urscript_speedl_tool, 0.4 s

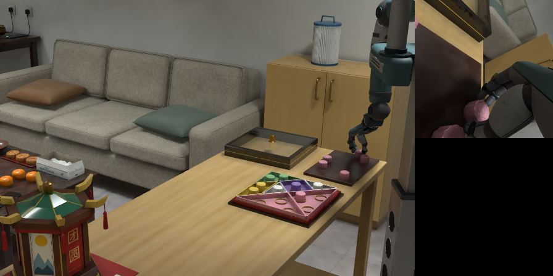R 614 798 2135, 19 98 10, -45 0 89, 38, tips 15 20 124, 21 74 125, 4 73 125. Base. Camera 834, 0 33 94, 100 -1 0

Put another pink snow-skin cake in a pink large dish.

speedl(in_tool([0.000, 0.000, 0.002, 0.00, 0.00, 0.00]), a=5)
rq_move(174)
set_thumb([0.003, 0.015, 0.000])
set_index([0.000, -0.007, 0.000])
set_middle([0.000, -0.008, 0.001])
set_base([0.000, 0.000, 0.000])
